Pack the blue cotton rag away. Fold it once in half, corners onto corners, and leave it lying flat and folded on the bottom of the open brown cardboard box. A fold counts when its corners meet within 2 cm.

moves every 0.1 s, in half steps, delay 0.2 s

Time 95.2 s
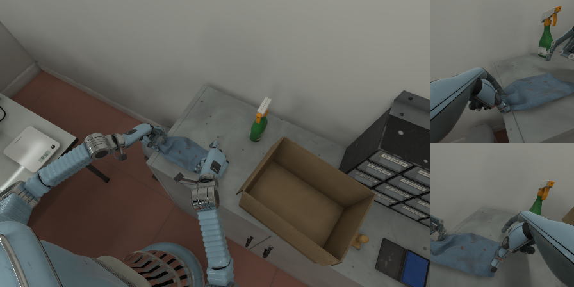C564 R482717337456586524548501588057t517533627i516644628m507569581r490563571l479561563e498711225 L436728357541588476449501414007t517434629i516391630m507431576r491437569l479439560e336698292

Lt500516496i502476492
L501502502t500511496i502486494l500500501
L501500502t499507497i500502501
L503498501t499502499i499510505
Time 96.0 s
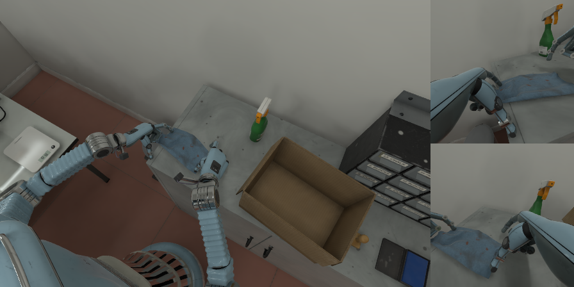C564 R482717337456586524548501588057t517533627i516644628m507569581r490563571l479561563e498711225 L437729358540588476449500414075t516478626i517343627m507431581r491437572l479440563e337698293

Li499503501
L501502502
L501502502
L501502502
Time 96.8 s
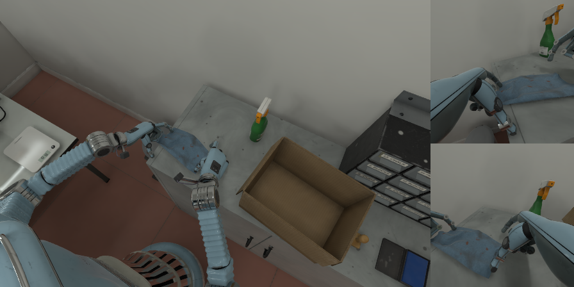C564 R482717337456586524548501588057t517533627i516644628m507569581r490563571l479561563e498711225 L437729359541588476448501414072t516477626i516346628m507431581r491437572l479440563e338698293

L503502501i500499500
L501502502
L501502502
L501496502
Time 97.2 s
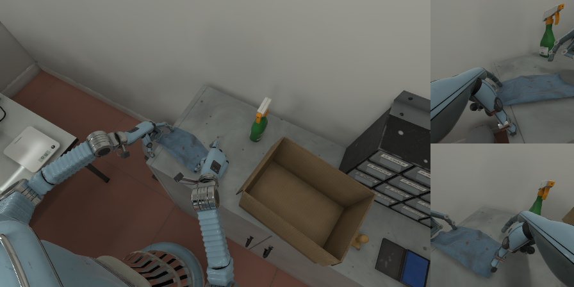C564 R482717337456586524548501588057t517533627i516644628m507569581r490563571l479561563e498711225 L437729359541588476449501414073t516477626i516345628m507431581r491437572l479440563e338698294

L501488502t500497500i500504500
L500476500t500492502i500512500
L502462499t500490502
L502452499t500489500i500511499
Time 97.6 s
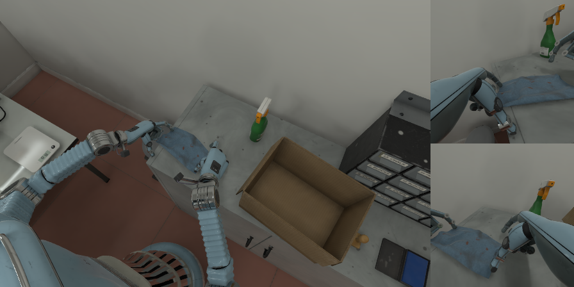C564 R482717337456586524548501588057t517533627i516644628m507569581r490563571l479561563e498711225 L437727360540588476449500414070t516476626i516347628m507431581r491437572l479440563e338697294

L500448500t500489500i500511500
L498464501t500490500i500511500
L500486500i500505500
Li500503500
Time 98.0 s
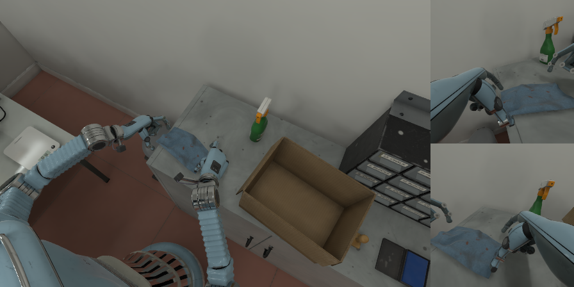C564 R482717337456586524548501588057t517533627i516644628m507569581r490563571l479561563e498711225 L438717360540588476449500414049t516462628i517363627m507431581r491437572l479440563e337694297

Lt500495498
hold
Lt500497500
Rt500507501i500494500 L502502499496500502500t500499500i500504500m500500499r500500499l501500499
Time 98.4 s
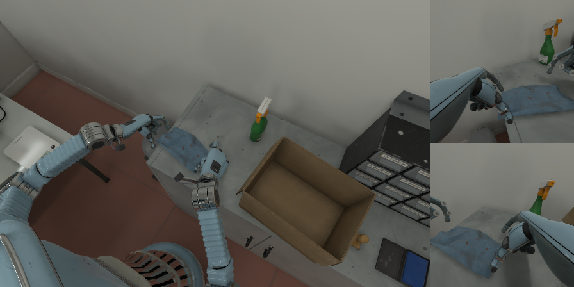C564 R482717337456586524548501588057t517533627i516644628m507569581r490563571l479561563e498711225 L438717360540588476449500414041t516457628i517367627m507431582r491437572l479440563e337694298

R498498505495502503500t500512501i500489500 L513512499488500508500t500499500i500501500m500501500r499500500l501500500
R498498510489502505500t500512501i500489500 L521520497478500515500
R500500513487502506500t500512501i500489500 L523522498473500517500i500498500
R500500513487502506500t500512500i500489500 L521524497476500515500t500502500i500496500
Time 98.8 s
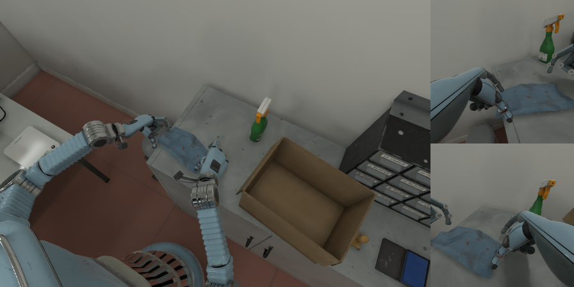C564 R482717338455586522549504587045t517541627i516636628m507569581r490563571l479561563e498710227 L439718359537588470449492414039t517455628i517370627m507431581r490437571l479440563e339693300

R497500512487502506500t499512500i500489500 L513530494484500509500
R497500512487502506500t499511499i500488500 L499532494494500505500t500505500i500495500
R497498512487502506500t499511499i500488500 L485518491
R499500512487502506500t500504500i500500499 L477504489500500500500t500505499i500495500
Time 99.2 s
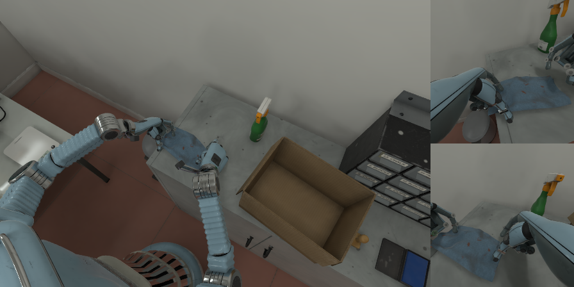C564 R481717341451586514550515585025t517555628i516623628m507569582r490563571l479561563e498707234 L442725358529585456450474417042t517457628i517366627m507431582r490437572l479440563e347692307

R500502513489502505500t499502500i500498500m500499498r500500498l501500498 L470502487i499495500
R498502514489502505500t499504499i500497500m500499500r500500501l501500500 L468502488t500505499i499493500
R498502514487500506500t499503499i500495500r500500501 L470502487i499494500
R500502513487500506500t499504499i500496500 L472498487t500506500i499493500
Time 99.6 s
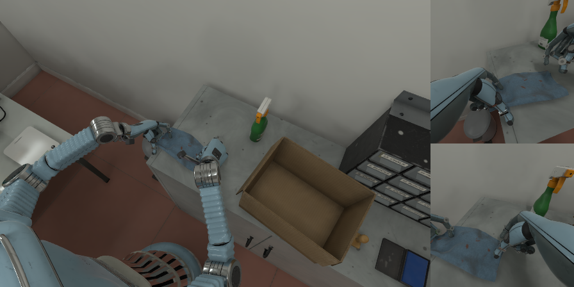C564 R481717343447585507550525583017t517560628i516617627m507570581r490563570l479561562e498704241 L437725356529585457450475417049t517461627i517360627m507432582r490437572l479440563e343692304

R500502513487502506500t499501500i500499500 L480486490502500499500t500505501i499495500
R500502513487502506500t499502500i500497500m501499498r500500498l501500498 L486470493506500495500i499494500m500499500
R499502512488502508500t499500500i499500500m500499500r500501500l501500500 L478454501510500489500t500504500i500498500
R499504512490502507500t499502500i500498500m500499498r500500498l501500499 L464450512512500483500t499505499
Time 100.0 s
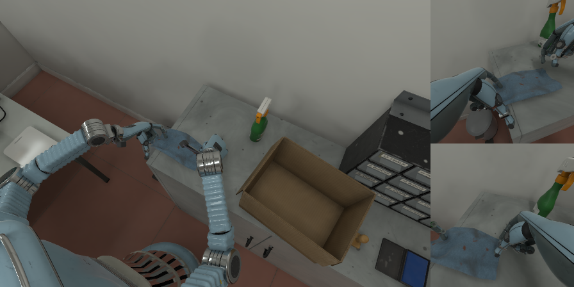C564 R480718346443582499549536579011t517563627i516612627m507570581r490563572l479561563e498701247 L432723353530586458450477417059t517467628i516351627m507432582r490437572l479440563e337691301

R499506512489502505500t499502500i500498500m500499496r500500497l500500497 L443470529512500479500i500502500
R500504513489502505500r500500496 L423494544513500476500
R501504511m501499496r500500496l501500497 L414502553513498476500
R503504507t499502499i500501500m501500501r500500503l501500503 L415502555514498478500t500500499
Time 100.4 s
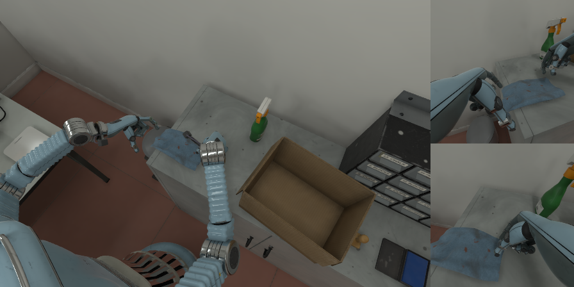C564 R480719348439579492548545575009t517565627i516610627m506569580r491563569l479561560e497697253 L423715358541585466448492415064t516471628i516350627m507431582r490437572l479440563e329688295

R507502506t499501499i500502500r500500503l500500502 L416502556516500477500
R506502504500500500500l500500502 L424504550514500478500
R502502504r499501502l501500502 L456504529508498488500
L488502508
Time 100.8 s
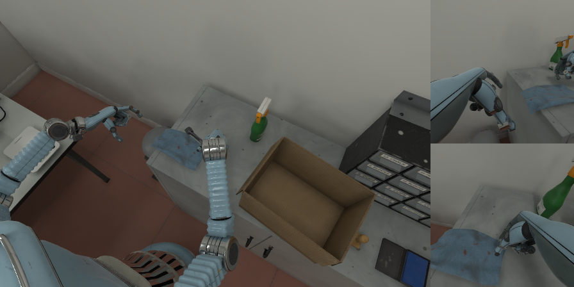C564 R480720350438578491548547574008t517566627i516610627m507570581r491562570l479561561e496695255 L407715369554580475448508415064t516471627i516351627m507431582r490437572l479440563e322688286

Rl501500501 L500500500
hold
hold
R500502500502500499500t499500500m499499501
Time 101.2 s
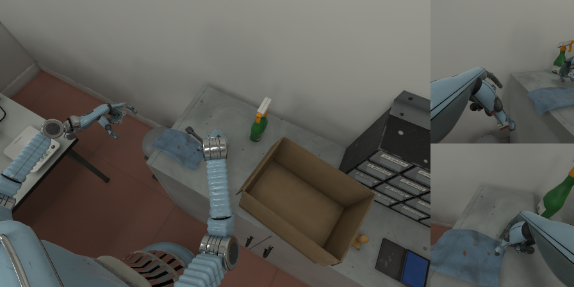C564 R481720351438578491548547574008t518566627i516611627m507570581r490563572l479561563e496695256 L401716373559578478449514415064t516471626i516351627m507431582r490437572l479440563e323691285

R499512503507498492500
R498524505510498484500
R498528505510498484500
R497528499510498489500
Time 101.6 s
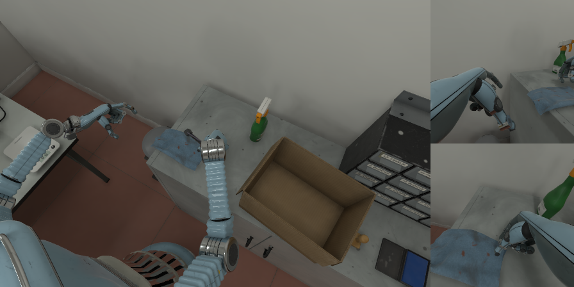C564 R481722351442581493549542576009t517565627i516611627m506570581r490563572l479561563e496696255 L401716373558578478449514415064t516471626i516351627m507431582r490437572l479440563e323691285

R497516493
R493506485
R491500484
R491500484500500500500t499501500m501499500
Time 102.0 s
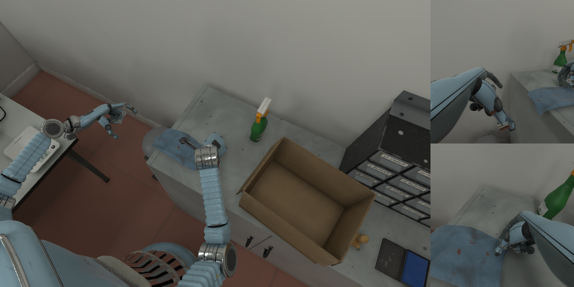C564 R480727351447585497551534579009t517565627i516611627m506569582r490563572l479561563e495700251 L401716373558578478449514415064t516471626i516351627m507431582r490437572l479440563e323691285

R491500484
R491500486
R494500492
hold
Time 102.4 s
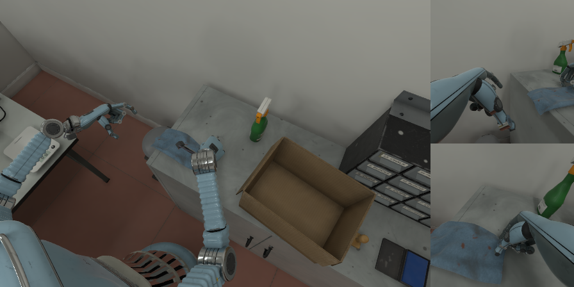C564 R478727348447585497551534579008t517566627i516611627m507569581r490563572l479561563e495702248 L401716373558578478449514415064t516471626i516351627m507431582r490437572l479440563e323691285

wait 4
R502498499
hold
hold
hold
R501496497502500499500
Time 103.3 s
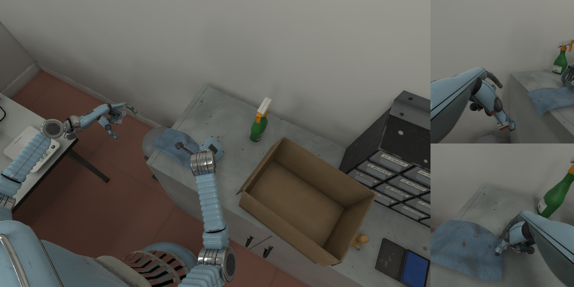C564 R478727347447585497551534579008t517566627i516611627m507569581r490563572l479561563e494702248 L401716373558578478449514415064t516471626i516351627m507431582r490437572l479440563e323691285

R497492495503500497500
R493492490506498495500
R491496486509496496500
R492502484510494493500e509512472
R493504485514494491500
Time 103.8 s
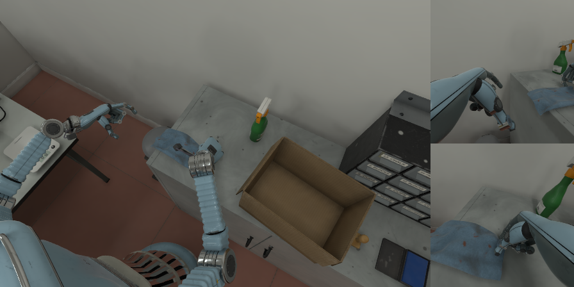C564 R477726346449586498551532580008t517566627i516611627m507569581r490563572l479561563e495703246 L401716373558578478449514415064t516471626i516351627m507431582r490437572l479440563e323691285

R495510489514494491500
R497514493516494491500t499495500i500505500
R497514495523496487500t499483501i500517500
R496510491526498486500t499474501i500532500
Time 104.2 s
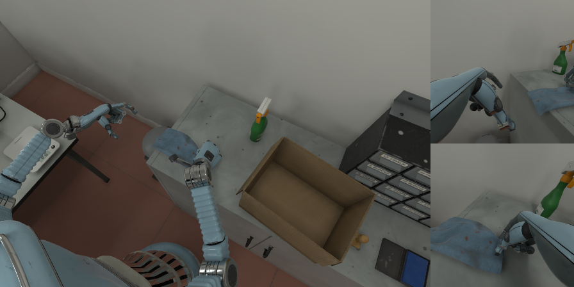C564 R476727343455589505549520585008t517566627i516611627m507569581r490563572l479561563e496706239 L401716373558578478449514415064t516471626i516351627m507431582r490437572l479440563e323691285

R496508491518500492500t499470501i501544497
R497508493505500497500t499473499i501544493
R497506495t500485499i501533491
R497502495t500488498i500511497
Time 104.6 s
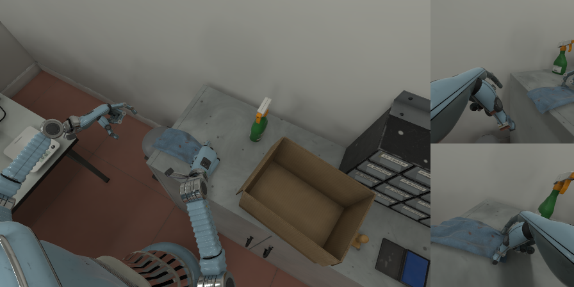C564 R475728342462591520548501587046t517543628i517642628m507568582r490563572l479561563e494711230 L401716373559578478449514415064t516471626i516351627m507431582r490437572l479440563e323691285

R497500493t500489497i499491504
R497500493t500488496i499484507
R497500495t500495498i499488505
R497500495t500501500i500493503
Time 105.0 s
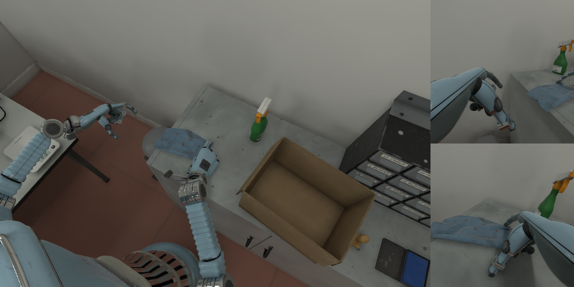C564 R475729341463591519548501587077t516524627i517668622m507568582r490563572l479561563e494712229 L401716373558578478449514415064t516471626i516351627m507431582r490437572l479440563e323691285

R497502493500500500500i499495502
R497500493t499501500
R498490496i499496501
R499480498498500501500t500506500i500492500
